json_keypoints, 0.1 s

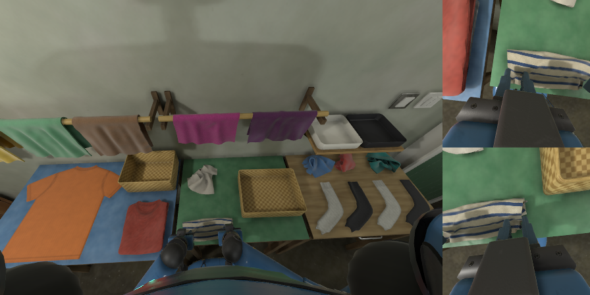R 294 -47 834, 46 0 -89, 4 -100 2, 26. L 285 146 834, 47 -2 -88, -1 -100 2, 25. Base. Head -3 52. Camera 106 -4 1684, 62 -3 -78, -5 -100 0
{"right": {"points": [238.5, -47.3, 940.1, 293.1, -24.3, 833.3, 294.8, -70.0, 834.1]}, "left": {"points": [229.3, 148.6, 940.3, 284.9, 123.2, 834.6, 285.3, 168.1, 833.6]}, "base": [0.0, 0.0, 0.000], "head": [-0.053, 0.900]}

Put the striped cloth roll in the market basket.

{"right": {"points": [245.4, -49.6, 958.0, 290.7, -23.2, 846.9, 295.7, -75.6, 848.9]}, "left": {"points": [236.7, 158.4, 956.9, 284.1, 127.2, 848.5, 285.2, 174.8, 845.8]}, "base": [-0.1, 0.0, 0.000]}
